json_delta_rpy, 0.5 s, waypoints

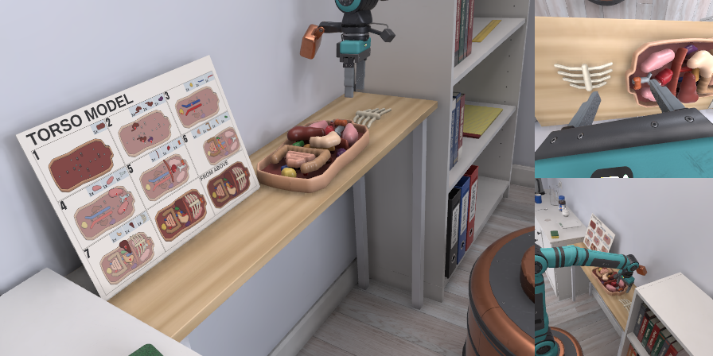R 581 -202 862, 5 13 -99, 15 98 13, 87. Camera 411 1032 1292, 29 -83 -47, -96 -26 -13

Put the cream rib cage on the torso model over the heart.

{"arm": {"position": {"x": -16.2, "y": -39.8, "z": -0.7}, "rotation": {"roll": -3.8, "pitch": -6.6, "yaw": 45.8}}}
